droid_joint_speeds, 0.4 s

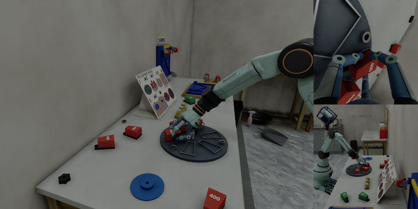R joints 30 19 100 65 46 -82, 565 -152 52, 58 34 -75, 79 1 61, 38, tips 0 -15 145, 13 8 145, -44 24 148. Torso joints 87. Base. Camera 396 573 499, 31 -88 -36, -94 -34 0

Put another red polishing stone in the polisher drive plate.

[0.00, 0.02, 0.01, 0.03, -0.01, -0.04, 0.84, 0.000, 0.000, 0.000, 0.000, 0.000, 0.000, 0.000, 0.000, 0.000, 0.000, 0.000, 0.000, 0.000]
